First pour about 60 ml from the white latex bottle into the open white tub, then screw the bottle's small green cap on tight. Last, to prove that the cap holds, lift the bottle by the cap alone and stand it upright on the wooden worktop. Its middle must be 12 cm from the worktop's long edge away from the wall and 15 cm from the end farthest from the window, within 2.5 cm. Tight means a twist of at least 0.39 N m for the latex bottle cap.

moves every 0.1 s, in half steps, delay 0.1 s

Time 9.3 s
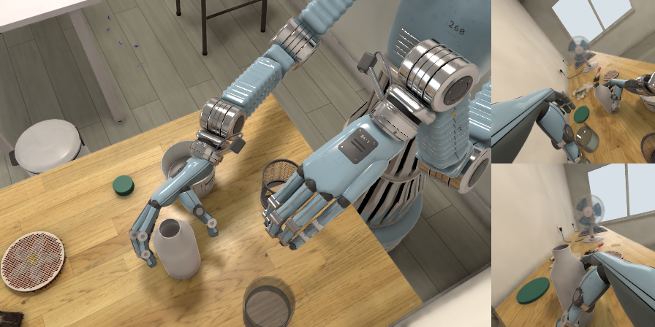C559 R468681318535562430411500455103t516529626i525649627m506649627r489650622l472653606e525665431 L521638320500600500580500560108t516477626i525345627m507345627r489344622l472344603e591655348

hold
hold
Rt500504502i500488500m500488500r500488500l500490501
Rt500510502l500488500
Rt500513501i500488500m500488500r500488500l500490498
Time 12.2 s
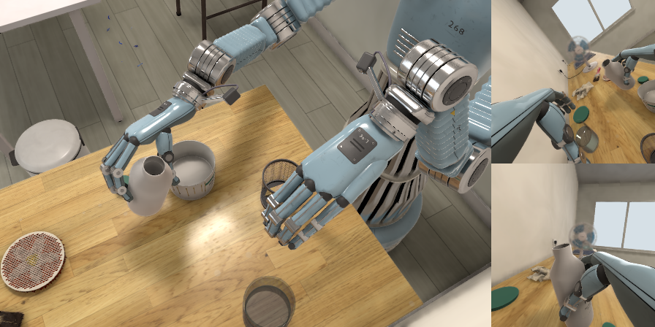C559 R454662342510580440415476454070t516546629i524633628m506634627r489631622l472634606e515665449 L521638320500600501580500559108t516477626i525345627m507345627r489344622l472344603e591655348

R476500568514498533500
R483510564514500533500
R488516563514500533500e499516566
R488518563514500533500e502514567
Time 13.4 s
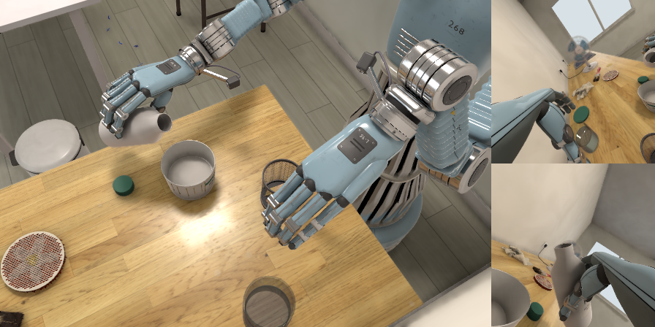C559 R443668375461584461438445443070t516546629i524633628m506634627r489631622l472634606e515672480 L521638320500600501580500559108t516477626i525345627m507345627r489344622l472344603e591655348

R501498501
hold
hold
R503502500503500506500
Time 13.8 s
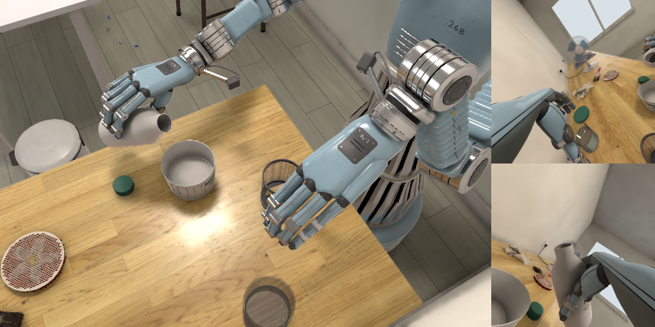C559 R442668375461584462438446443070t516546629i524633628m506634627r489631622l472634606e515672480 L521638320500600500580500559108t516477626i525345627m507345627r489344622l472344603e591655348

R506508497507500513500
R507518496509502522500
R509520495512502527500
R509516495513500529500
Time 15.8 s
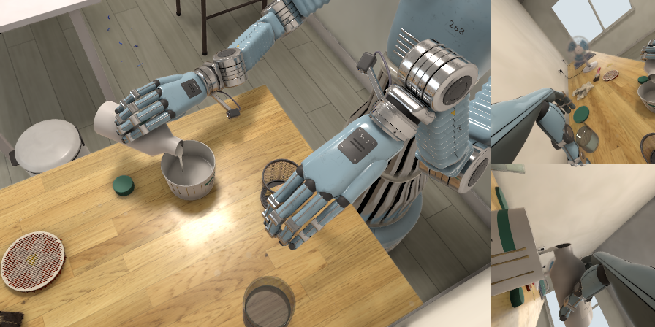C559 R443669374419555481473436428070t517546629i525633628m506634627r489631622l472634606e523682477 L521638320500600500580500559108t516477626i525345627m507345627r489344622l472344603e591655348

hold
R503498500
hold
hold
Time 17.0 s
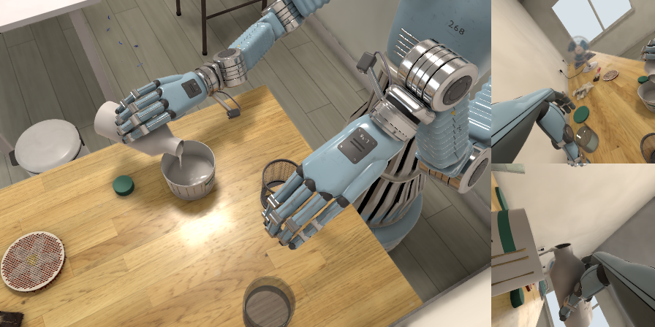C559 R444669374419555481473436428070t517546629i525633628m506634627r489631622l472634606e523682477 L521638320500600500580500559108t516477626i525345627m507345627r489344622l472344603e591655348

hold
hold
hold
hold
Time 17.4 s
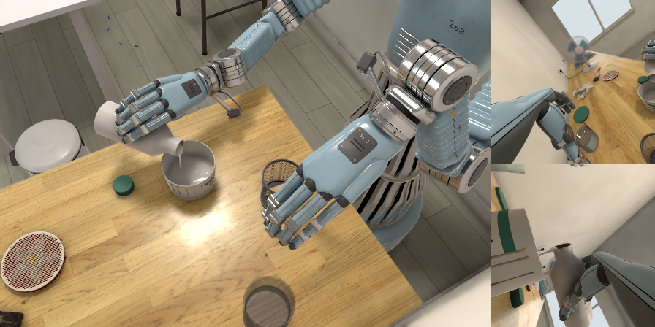C559 R444669374419555481473436428070t517546629i525633628m506634627r489631622l472634606e523682477 L521638320500600500580500559108t516477626i525345627m507345627r489344622l472344603e591655348

hold
R503496500501500504500
R503494500503500506500
R503496500501500504500
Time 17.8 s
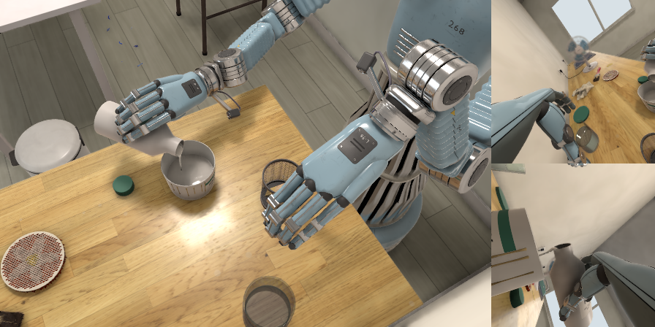C559 R444669374418554481474436427070t516546629i525633628m506634627r489631622l472634606e523683477 L521638320500600500580500559108t516477626i525345627m507345627r489344622l472344603e591655348

hold
hold
hold
hold
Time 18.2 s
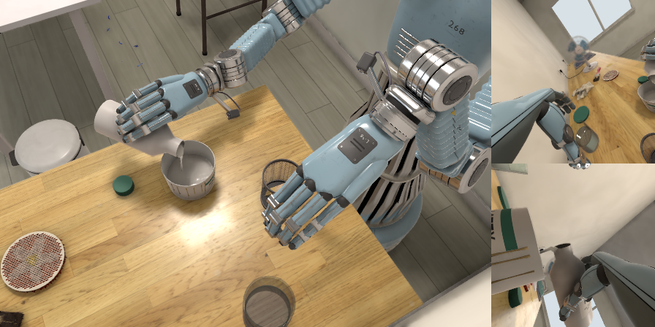C559 R444669374417553482475436427070t517546629i525633628m506634627r489631622l472634606e524683477 L521638320500600500580500559108t516477626i525345627m507345627r489344622l472344603e591655348

hold
hold
hold
hold
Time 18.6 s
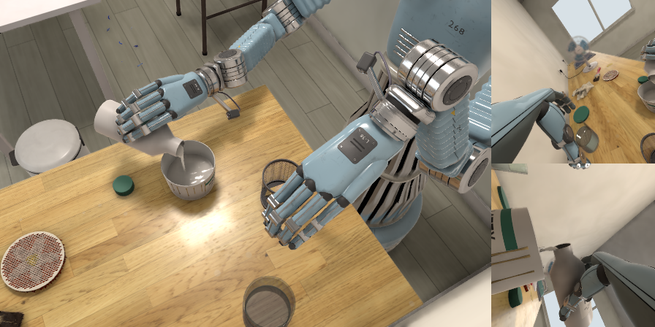C559 R444669374417553482475436427070t516546629i525633628m506634627r489631622l472634606e524683477 L521638320500600500580500559108t516477626i525345627m507345627r489344622l472344603e591655348

hold
hold
hold
hold
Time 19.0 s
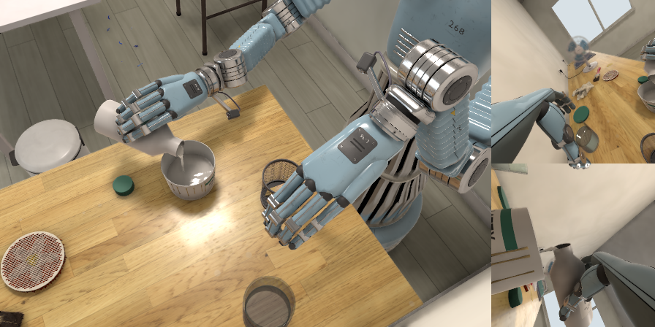C559 R444669374417553482475436427070t516546629i525633628m506634627r489631622l472634606e524683477 L521638320500600500580500559108t516477626i525345627m507345627r489344622l472344603e591655348

hold
hold
hold
hold
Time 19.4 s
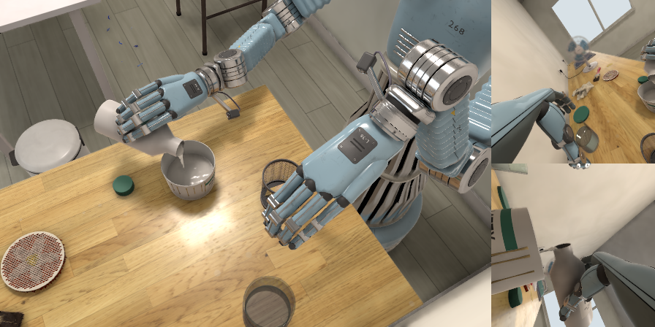C559 R444669374417553482475436427070t516546629i525633628m506634627r489631622l472634606e524683477 L521638320500600500580500559108t516477626i525345627m507345627r489344622l472344603e591655348

hold
hold
hold
hold
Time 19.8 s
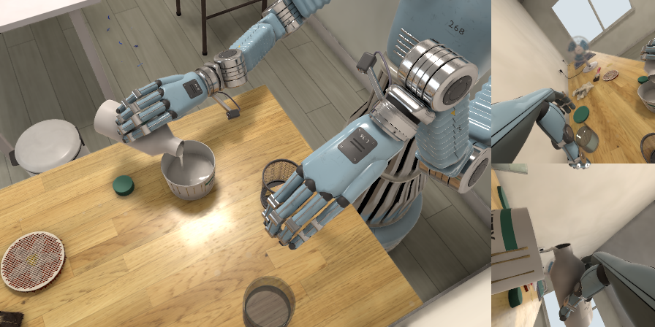C559 R444669374417553482475436427070t516546629i525633628m506634627r489631622l472634606e524683477 L521638320500600500580500559108t516477626i525345627m507345627r489344622l472344603e591655348

hold
hold
hold
hold
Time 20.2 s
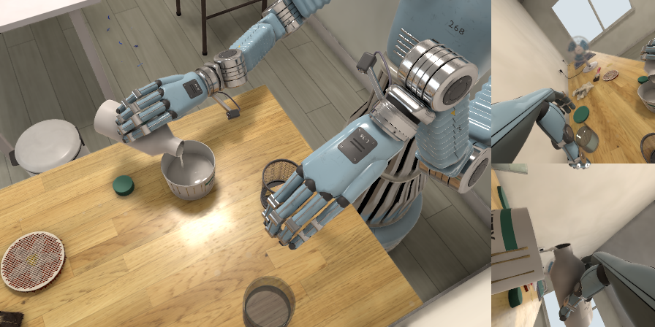C559 R444669374417553482475436427070t516546629i525633628m506634627r489631622l472634606e524683477 L521638320500600500580500559108t516477626i525345627m507345627r489344622l472344603e591655348

hold
hold
hold
hold
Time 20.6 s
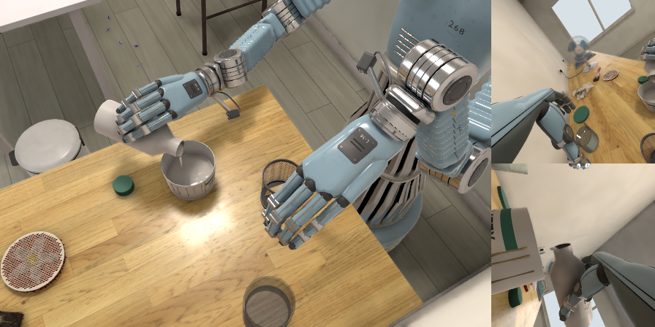C559 R444669374417553482475436427070t516546629i525633628m506634627r489631622l472634606e524683477 L521638320500600500580500559108t516477626i525345627m507345627r489344622l472344603e591655348

R500500500497500494500
R499504501495500486500
R497506503491500478500
R497506503487500471500
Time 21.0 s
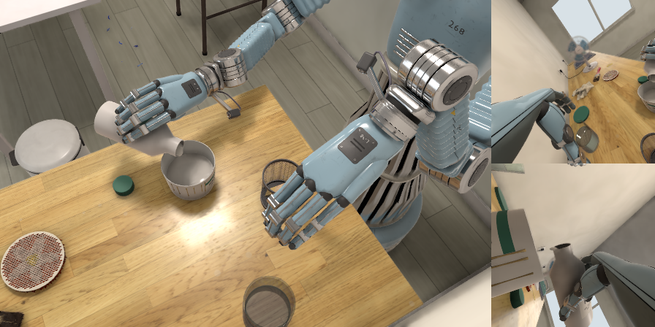C559 R444669374419556481473436428070t516546629i525633628m506634627r489631622l472634606e523682477 L521638320500600500580500559108t516477626i525345627m507345627r489344622l472344603e591655348

R497506503486500470500
R499506501487500471500
R501504501487500471500
R503502500487500471500
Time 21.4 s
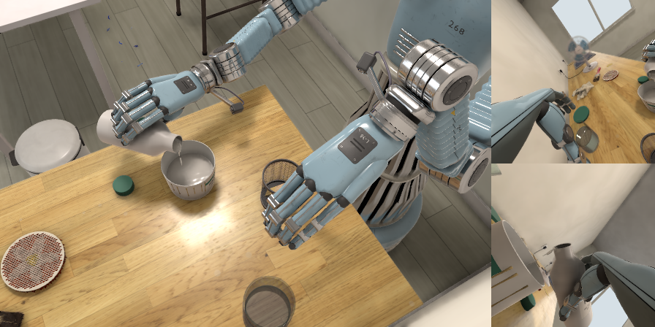C559 R443672374435571474458437435070t516546629i525633628m506634627r489631622l472634606e521680477 L521638320500600500580500559108t516477626i525345627m507345627r489344622l472344603e591655348

R503498500488500470500e486482505
R504492502487500468500
R511486509487500471500
R519484518487498471500
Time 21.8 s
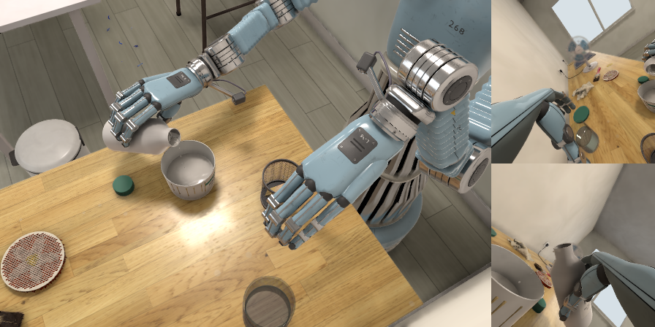C559 R444673374451581468445442440070t516546629i525633628m506634627r489631622l472634606e518677478 L521638320500600500580500559108t516477626i525345627m507345627r489344622l472344603e591655348

R531484531488496470500
R539482543490496468500
R545484548490494468500e496482561
R545486548490494468500e499480564
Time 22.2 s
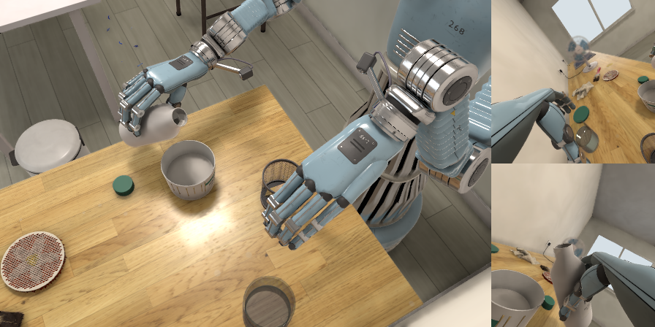C559 R452670380474587458432453444070t516546629i525633628m506634627r489631622l472634606e517674486 L521638320500600501580500559108t516477626i525345627m507345627r489344622l472344603e591655348

R545488548490494468500
R546488547490494468500
R549498542490494468500
R555508536490494471500
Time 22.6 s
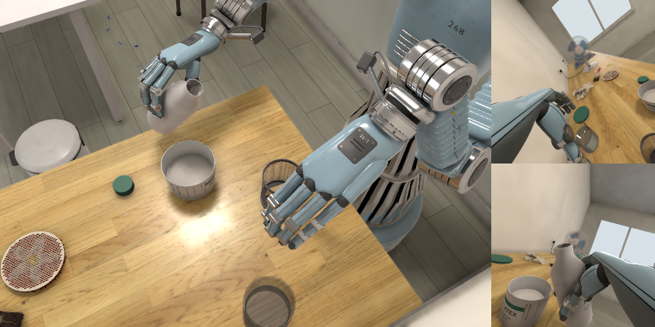C559 R462668389495587451425464444070t516546629i525633628m506634627r489631622l472634606e518671499 L521638320500600501580500559108t516477626i525345627m507345627r489344622l472344603e591655348

R561516531490494471500
R564520528491494473500
R565522529491496473500
R567524528491496473500
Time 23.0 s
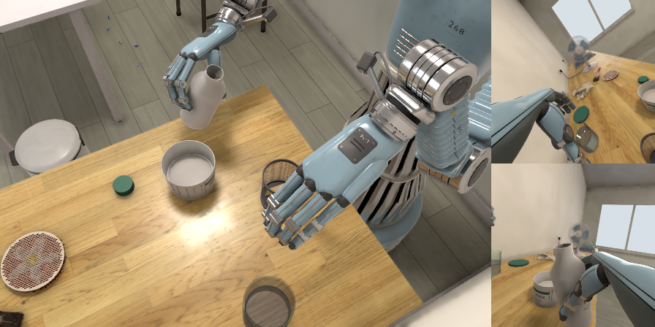C559 R478670397519581444421479443070t516546629i525633628m506634627r489631622l472634606e524673509 L521638320500600501580500559108t516477626i525345627m507345627r489344622l472344603e591655348

R565524527491494473500
R561522525491494473500
R550518522492496477500
R539514516494496484500
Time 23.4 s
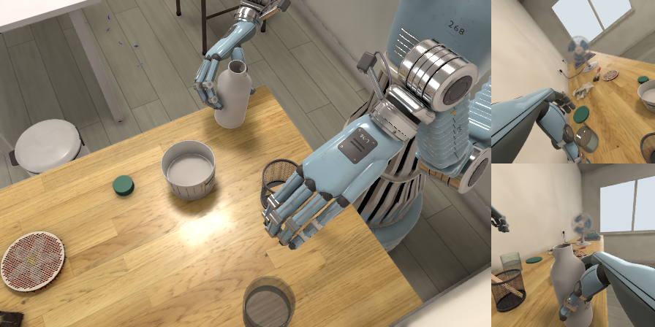C559 R493675403537571440419492441070t516546629i525633628m506634627r489631622l472634606e533676518 L521638320500600501580500559108t516477626i525345627m507345627r489344622l472344603e591655348

R521508508498498491500
R506502503
hold
hold
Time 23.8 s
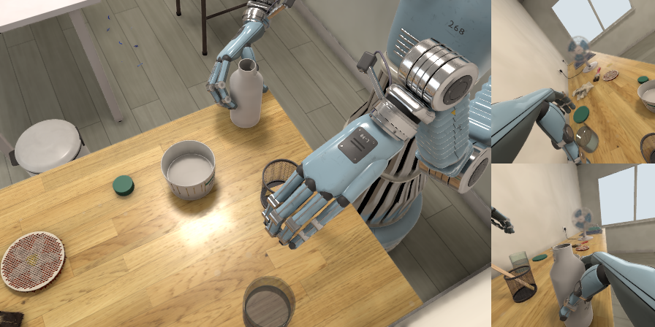C559 R498677405543566438420497440070t516546629i524633628m506634627r489631622l472634606e537677521 L521638320500600500580500559108t516477626i525345627m507345627r489344622l472344603e591655348

hold
hold
hold
hold
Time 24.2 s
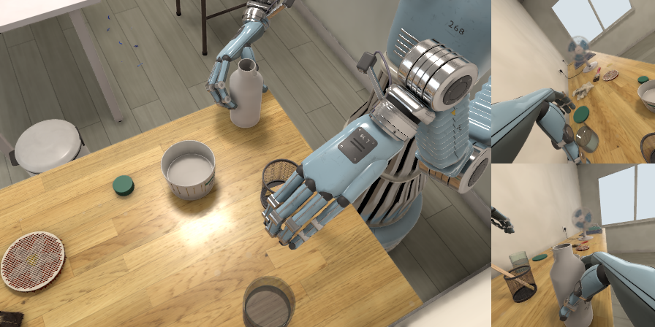C559 R498677405543566439420497440070t516546629i524633628m506634627r489631622l472634606e537677521 L521638320500600500580500559108t516477626i525345627m507345627r489344622l472344603e591655348

hold
hold
hold
hold
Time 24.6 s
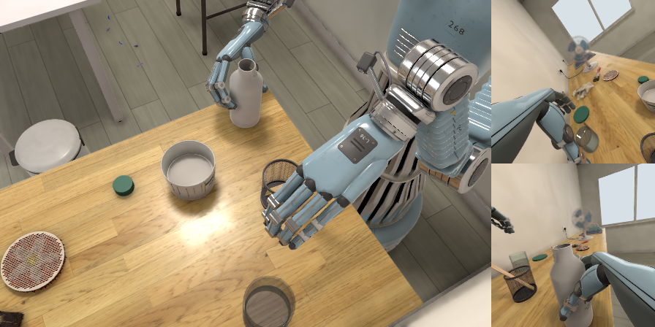C559 R498677405543566439420497440070t516546629i524633628m506634627r489631622l472634606e537677521 L521638320500600500580500559108t516477626i525345627m507345627r489344622l472344603e591655348

hold
hold
hold
hold
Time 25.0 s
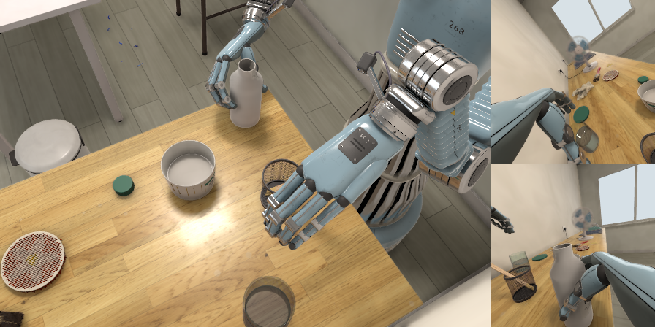C559 R498677405543566439420497440070t516546629i524633628m506634627r489631622l472634606e537677521 L521638320500600500580500559108t516477626i525345627m507345627r489344622l472344603e591655348

hold
hold
hold
R500502500
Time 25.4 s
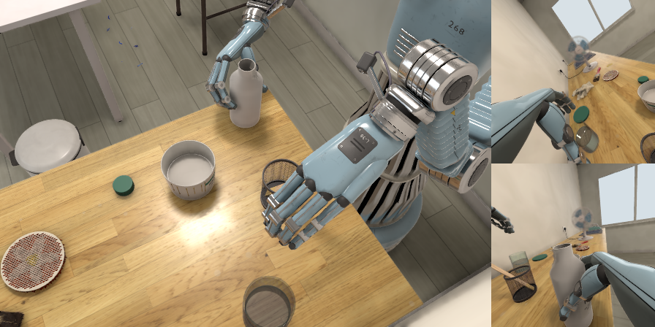C559 R498677405543566439420497440070t516546629i524633628m506634627r489631622l472634606e537677521 L521638320500600500580500559108t516477626i525345627m507345627r489344622l472344603e591655348

R500506500499500499500
R501512501
R501516501499500499500
R501514501497500500500
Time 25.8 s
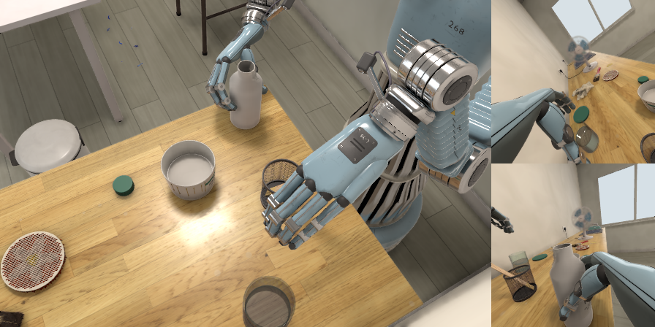C559 R498678405544565438420497440070t516546629i524633628m506634627r489631622l472634606e538677521 L521638320500600500580500559108t516477626i525345627m507345627r489344622l472344603e591655348

R501508501497500500500
R500502500499500499500
R500500500
hold
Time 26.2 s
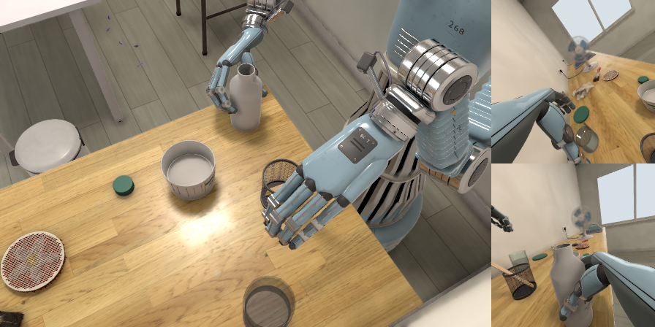C559 R498681405544564437420497440070t516546629i524633628m506634627r489631622l472634606e539678521 L521638320500600500580500559108t516477626i525345627m507345627r489344622l472344603e591655348

hold
Rt500505500i500494500m500497500 L501498507
Rt500499500i500499500m500499500 L501496516503500503500
Rt500499501i500502500m500502500r500502500l500502500 L500494527505500506500
